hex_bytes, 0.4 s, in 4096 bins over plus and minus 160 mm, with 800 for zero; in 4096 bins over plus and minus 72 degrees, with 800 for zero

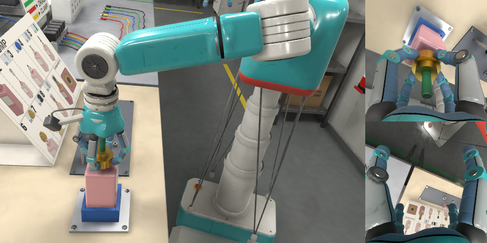R 123 232 1108, 0 100 0, -24 0 -97, 126, tips 0 -73 123, 72 0 123, 0 72 123, -72 0 123. L -106 428 478, 0 100 0, -98 0 18, 38, tips 0 26 123, 25 0 123, 0 -26 123, -26 0 123. Base. Camera 591, 8 56 83, 99 -14 0

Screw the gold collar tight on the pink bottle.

80080080080080080000080080080080080080080080080080080080080380280C7F6802CFBD0C800800800800800800800800800800800800800800800
